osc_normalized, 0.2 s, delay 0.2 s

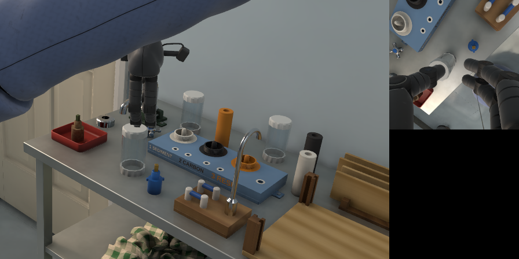R 611 -199 989, 17 5 -98, -82 -55 -17, 29, tips 0 -27 176, 15 26 178, -15 25 178. Camera -182 -831 1425, 77 49 -42, 58 -81 11

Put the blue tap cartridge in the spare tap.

[-0.009, -0.035, -0.205, -0.006, 0.025, 0.001, 0.61, 0.000, 0.000, 0.000, 0.000, 0.000, 0.000, 0.000, 0.000, 0.000]
